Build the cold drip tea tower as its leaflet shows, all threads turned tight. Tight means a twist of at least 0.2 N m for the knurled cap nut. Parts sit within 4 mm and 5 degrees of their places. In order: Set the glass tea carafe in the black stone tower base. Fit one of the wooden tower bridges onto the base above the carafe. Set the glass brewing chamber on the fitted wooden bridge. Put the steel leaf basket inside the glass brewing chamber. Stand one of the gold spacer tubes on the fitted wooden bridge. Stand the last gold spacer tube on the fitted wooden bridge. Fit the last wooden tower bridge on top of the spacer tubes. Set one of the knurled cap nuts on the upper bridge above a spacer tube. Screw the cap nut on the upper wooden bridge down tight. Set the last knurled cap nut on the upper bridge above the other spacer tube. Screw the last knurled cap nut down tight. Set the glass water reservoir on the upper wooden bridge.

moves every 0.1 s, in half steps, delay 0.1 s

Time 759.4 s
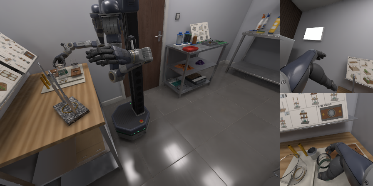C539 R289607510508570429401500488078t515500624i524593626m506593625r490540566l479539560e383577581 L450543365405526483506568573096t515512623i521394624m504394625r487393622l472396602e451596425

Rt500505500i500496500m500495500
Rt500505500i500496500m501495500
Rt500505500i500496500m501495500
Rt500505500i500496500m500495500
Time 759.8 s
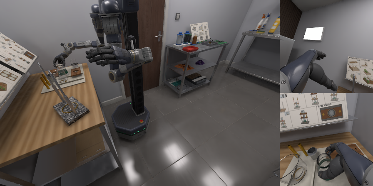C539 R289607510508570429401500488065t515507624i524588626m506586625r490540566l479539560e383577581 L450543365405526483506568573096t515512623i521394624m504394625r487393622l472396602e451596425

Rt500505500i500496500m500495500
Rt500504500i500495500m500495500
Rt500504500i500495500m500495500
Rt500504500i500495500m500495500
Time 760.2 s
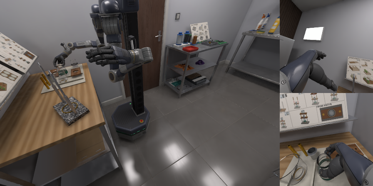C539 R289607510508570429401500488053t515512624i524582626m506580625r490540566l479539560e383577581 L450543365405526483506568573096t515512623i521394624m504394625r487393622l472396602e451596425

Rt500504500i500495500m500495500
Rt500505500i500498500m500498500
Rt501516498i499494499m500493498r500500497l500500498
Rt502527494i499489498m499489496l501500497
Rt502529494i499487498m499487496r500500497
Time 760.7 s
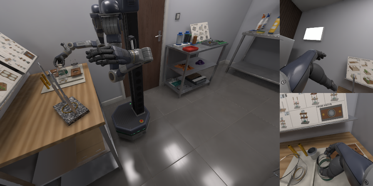C539 R289607510508570429401500488048t515515624i524579625m506577625r490540564l479539558e383577581 L450543365405526483506568573096t515512623i521394624m504394625r487393622l472396602e451596425

R503490501t502530493i499485498m500485496r500500497l501501497
R501482502r500500497
R501478502r500500497l500500498
R502480499r500500497l500500498
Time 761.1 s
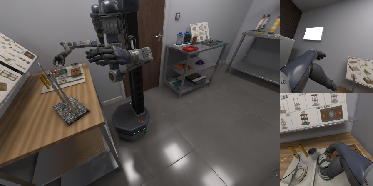C539 R289604510508570430401500488047t515516624i524578625m507577625r490540561l479540555e382577582 L450543365405526483506568573096t515512623i521394624m504394625r487393622l472396602e451596425

R503486501
Rr500501497l500501498
hold
hold
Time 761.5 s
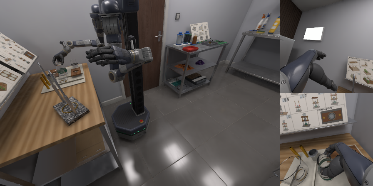C539 R289603510508570429401499488047t515516624i524578625m507577625r490541557l479541552e382576582 L450543365405526483506568573096t515512623i521394624m504394625r487393622l472396602e451596425

R514484501t504530493r499501499l500501499
R532466502
R549448504e528494523
R564436502m499485496r500502499l500500499
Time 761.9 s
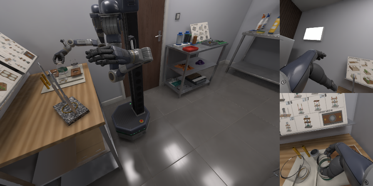C539 R295596511508570429401499488047t515516624i524578625m507577625r490542557l478542551e386576585 L450543365405526483506568573096t515512623i521394624m504394625r487393622l472396602e451596425

R574432496
R581434487
R584442476e534500510
R584452462e528502504
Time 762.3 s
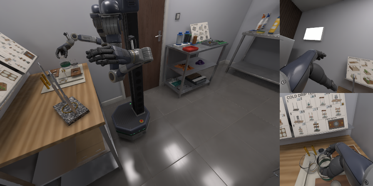C539 R312582508507571430401499489047t515515624i524578625m506577625r490543556l478542551e395576588 L450543365405526483506568573096t515512623i521394624m504394625r487393622l472396602e451596425

R583464448e518510494
R580472439e508516486
R575480430e497520476
R571486423e489526465
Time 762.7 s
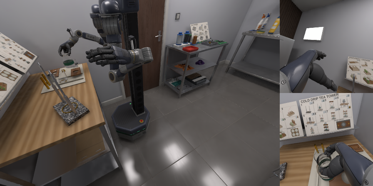C539 R329576494508571429401499489047t515515624i524578625m506577625r490543556l478542551e398579584 L450543365405526483506568573096t515512623i521394624m504394625r487393622l472396602e451596425

R567492421e480530454
R563498419e474534444
R560502416499504498500e476538428
R556502414500508500500e481540413
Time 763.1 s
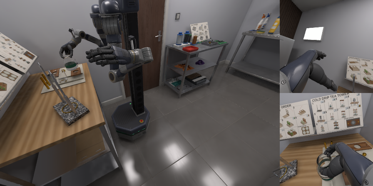C539 R342576475507570429401500490047t515515624i524578625m506577625r490543556l478542551e393587572 L450543365405526483506568573096t515512623i521394624m504394625r487393622l472396602e451596425

R550502419500510500500e490538408
R543504428500510500500e513538404
R537506436500510500500e527532408
R535508442500510500500e509516429
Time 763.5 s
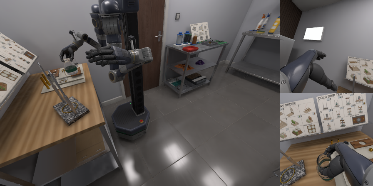C539 R351577458502570429400500497047t516515624i524578625m506577625r490543556l478542551e394595551 L450544365405526483506568573096t515512623i521394624m504394625r487393622l472396602e451596425

R533508446500510500500e470500453
R530506445500510500500e441490458
R531508438500512500500e425482444
R535510429498512501500e429476426
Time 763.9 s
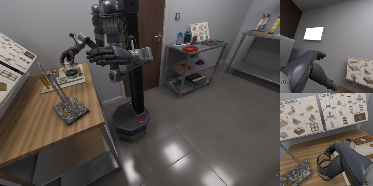C539 R357580445496571430400501507047t516515624i524578625m506577625r490543556l478542551e383593540 L450544365405526483506568573096t515512623i521394624m504394625r487393622l472396602e451596425

R540510418498514501500e440472410
R543512412500516500500e456464394
R543514407499516498500e475462387
R542518406499516498500e494462387
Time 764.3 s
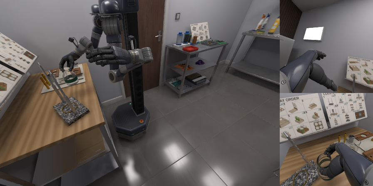C539 R365583425487571431402501519047t516515624i524578625m506577625r490543556l478542551e372586518 L450544365405526483506568573096t515512623i521394624m504394625r487393622l472396602e451596425

R539518405500516500500e509460393
R536520407498516501500e522456399
R531524407497516499500
R527526408499514498500t502530492i498485497
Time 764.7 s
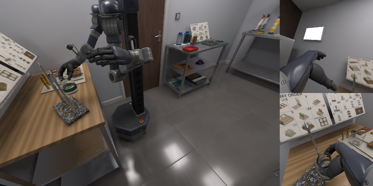C539 R371588403478571433405501532047t516515624i524578625m506577625r490543556l478542551e377577495 L450544365405526483506568573096t515512623i521394624m504394625r487393622l472396602e451596425

R521530413499512498500
R510532422500510500500
R500532442500506500500
R491528466
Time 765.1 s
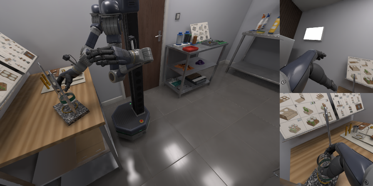C539 R373596385472571435408501540047t515516624i523578625m506577625r490543556l478542551e387568480 L450544365405526483506568573096t515512623i521394624m504394625r487393622l472396602e451596425

R489518486
R495506499500500500500
R499500503
hold
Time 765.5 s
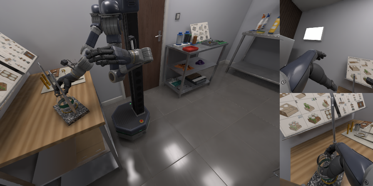C539 R372598383472571435409501541047t515516624i523578625m506577625r490543556l478542551e388567479 L450544365405526483506568573096t515512623i521394624m504394625r487393622l472396602e451596425

hold
hold
hold
R499498505
hold
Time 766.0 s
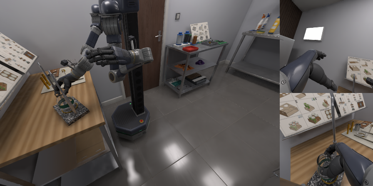C539 R372598383472571435409501540047t515516624i523578625m506577625r490543556l478542551e388567479 L450544365405526483506568573096t515512623i521394624m504394625r487393622l472396602e451596425

hold
hold
R503502505501500502500
R505508504
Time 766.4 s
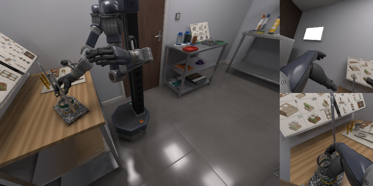C539 R372599383472571435409500540047t515516624i523578625m506577625r490543556l478542551e388567479 L450544365405526483506568573096t515512623i521394624m504394625r487393622l472396602e451596425

R505510504501500502500
R503510505
R500512504
R500510504
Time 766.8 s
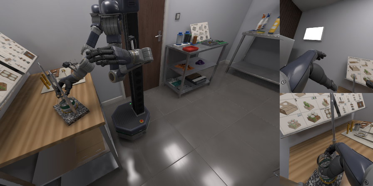C539 R372602383471571436409500540047t515516624i523578625m506577625r490543556l478542551e389567479 L450544365405526483506568573096t515512623i521394624m504394625r487393622l472396602e451596425

R502506503
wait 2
Rt501530493
Rt501523496i499489499m500489498
Rt500508499i500496499m500496499
Rt500499500i500501500m500501500
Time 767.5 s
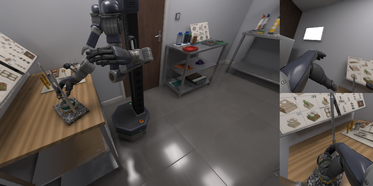C539 R372603383471571436409500540049t515514624i524579625m506577625r490543556l478542551e389568479 L450544365405526483506568573096t515512623i521394624m504394625r487393622l472396602e451596425

Rt500498500i500502500m500502500
Rt501497500i500503500m500503500
Rt500497500i500504500m500504500
Rt500489500i500511500m500511500r500498504l500499504
Rt500483500i500518500m500518500r500499503l500499503
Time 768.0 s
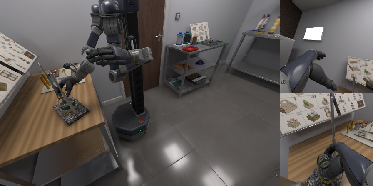C539 R372603383471571436409500540061t515508624i524586626m506584626r490543557l478541552e389568479 L450544365405526483506568573096t515512623i521394624m504394625r487393622l472396602e451596425

Rt500480499i500519499m500521500r500498506l501498505
Ri500511499r500499504l500500503
Ri500505499r500500504l500501503
Ri500501500r500500502l500500502
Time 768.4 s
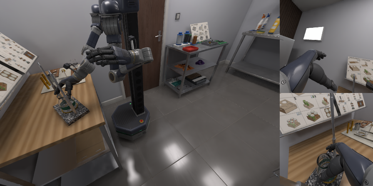C539 R372603383471571436409500540096t515489623i524605625m506605626r490541563l478541557e389568479 L450544365405526483506568573096t515512623i521394624m504394625r487393622l472396602e451596425

Rr500500502
Rr500500502
Rr500500502l501500501
Rr500499501
Rr500499501
Rl500499501
hold
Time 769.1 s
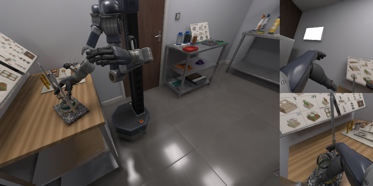C539 R372603384471571436409500540096t515489623i524605625m506605626r490540566l478539559e389568479 L450544365405526483506568573096t515512623i521394624m504394625r487393622l472396602e451596425

hold
R500496504500498500500
R505486513502496499500
R510478529504494500500e479508515
R506472550506492499500e464520530
R500472572510488497500e455532550
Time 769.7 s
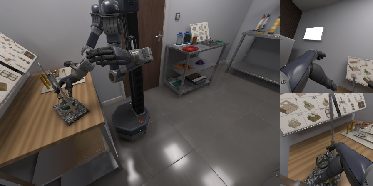C539 R374600388474573437407499537096t515489623i524605625m506605626r490540566l478539559e384571484 L450544365405526483506568573096t515512623i521394624m504394625r487393622l472396602e451596425

R490478589513482495500
R481484602516478495500
R474490606519474496500
R469496604521472497500e467538594
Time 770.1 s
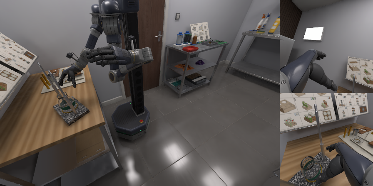C539 R372596408486580442403500523096t515489623i524605625m506605626r490540566l478539559e375581502 L450544365405526484506568573096t515512623i521394624m504394625r487393622l472396602e451596425

R465500602522472498500e474532594
R462504601522472498500e487530596
R462506601523472500500e499526596
R461506600524470502500e508522593
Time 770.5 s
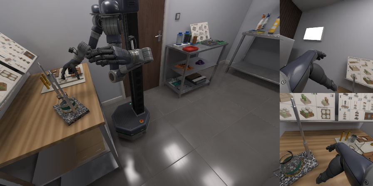C539 R364596431499589454400500501096t515489623i524605625m506605626r490540566l478539559e372587524 L450544365405526484506568573096t515512623i521394624m504394625r487393622l472396602e451596425

R460506598524470502500e518520589
R458508599523472503500e527518586
R457510597521472504500e534514582
R457512597522472506500e540510576
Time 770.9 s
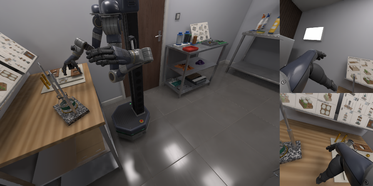C539 R356598453506595470402500479096t515489623i524605625m506605626r490540566l478539559e379592543 L450544365405526484506568573096t515512623i521394624m504394625r487393622l472396602e451596425

R455512596520474507500e542504571
R455512596518476508500e537498571
R453514597517478509500e526488575
R451516598516480507500e518478582
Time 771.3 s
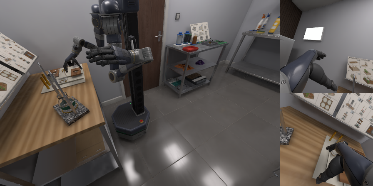C539 R347601474506599486409500459096t515489623i524605625m506605626r490540566l478539559e387591559 L450544365405526483506568573096t515512623i521394624m504394625r487393622l472396602e451596425

R451516598512486505500e521470583
R450516597e528468579
R449518595503498501500
R448518593
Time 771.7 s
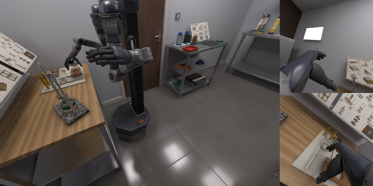C539 R336605496504600493413500451096t515489623i524605625m506605626r490540566l478539559e394584577 L450544365405526483506568573096t515512623i521394624m504394625r487393622l472396602e451596425

R447518592
R443522589
R441526581
R442528571
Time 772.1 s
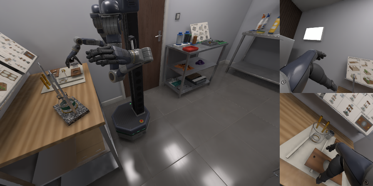C539 R324610516504600493413500451096t515489623i524605625m506605626r490540566l478539559e398578586 L450543365405526483506568573096t515512623i521394624m504394625r487393622l472396602e451596425

R453530546
R468528524
R484516509
R497504502
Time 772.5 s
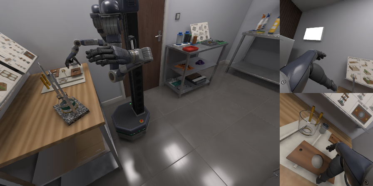C539 R315616525505600493413501451096t515489623i524605625m506605626r490540566l478539559e397577587 L450543365405526483506568573096t515512623i521394624m504394625r487393622l472396602e451596425

hold
hold
hold
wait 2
R503500498
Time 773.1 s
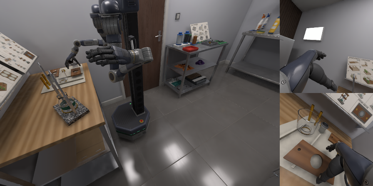C539 R314616525504600493413500451096t515489623i524605625m506605626r490540566l478539559e397577587 L450543365405526483506568573096t515512623i521394624m504394625r487393622l472396602e451596425

hold
hold
hold
R502514499
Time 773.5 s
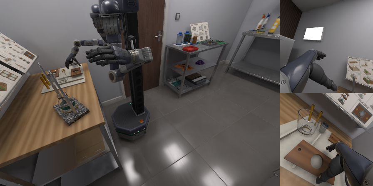C539 R315617524504600493413500451096t515489623i524605625m506605626r490540566l478539559e397577587 L450543365405526483506568573096t515512623i521394624m504394625r487393622l472396602e451596425

R503528498498500501500
R503536498
R503536498
R503534498
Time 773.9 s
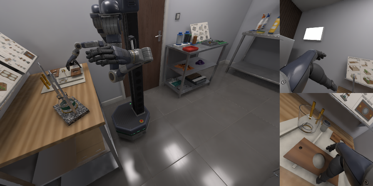C539 R315624524504600493413500451096t515489623i524605625m506605626r490540566l478539559e399580584 L450543365405526483506568573096t515512623i521394624m504394625r487393622l472396602e451596425

R502526499
R502514499
hold
hold
